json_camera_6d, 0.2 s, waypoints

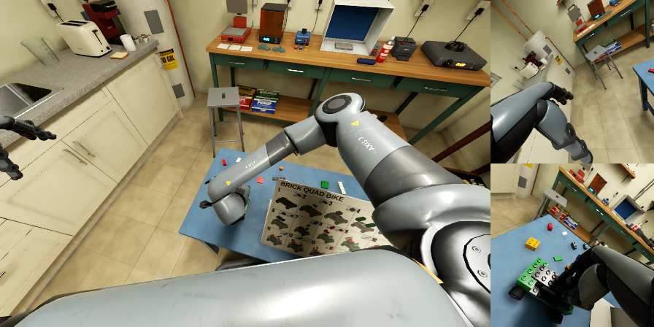R -30 149 667, 0 57 82, 28 -79 55, 25, tips 16 25 123, 25 67 124, 6 67 124, -14 43 56. L -516 -25 394, 0 57 82, 12 81 -57, 96, tips 17 13 122, 29 -106 123, 6 -107 125, -18 -107 121. Base. Head -7 55. Camera 720, 0 -58 -82
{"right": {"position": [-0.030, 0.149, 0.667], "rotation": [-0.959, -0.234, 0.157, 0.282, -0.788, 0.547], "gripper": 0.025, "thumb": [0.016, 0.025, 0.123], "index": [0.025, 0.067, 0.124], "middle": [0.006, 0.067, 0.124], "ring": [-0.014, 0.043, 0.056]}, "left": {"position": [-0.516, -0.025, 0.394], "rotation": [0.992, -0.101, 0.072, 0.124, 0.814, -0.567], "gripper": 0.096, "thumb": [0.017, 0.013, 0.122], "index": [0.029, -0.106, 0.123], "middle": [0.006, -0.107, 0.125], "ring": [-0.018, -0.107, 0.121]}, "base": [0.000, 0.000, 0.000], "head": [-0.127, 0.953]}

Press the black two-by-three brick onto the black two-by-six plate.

{"right": {"position": [-0.030, 0.151, 0.669], "rotation": [-0.961, -0.236, 0.141, 0.274, -0.782, 0.560], "gripper": 0.011, "thumb": [0.020, 0.054, 0.113], "index": [0.024, 0.052, 0.120], "middle": [0.006, 0.052, 0.118], "ring": [-0.013, 0.042, 0.056]}, "left": {"position": [-0.516, -0.025, 0.394], "rotation": [0.992, -0.101, 0.072, 0.124, 0.814, -0.567], "gripper": 0.096, "thumb": [0.017, 0.013, 0.122], "index": [0.029, -0.106, 0.123], "middle": [0.006, -0.107, 0.125], "ring": [-0.018, -0.107, 0.121]}, "base": [0.000, 0.000, 0.000], "head": [-0.127, 0.953]}
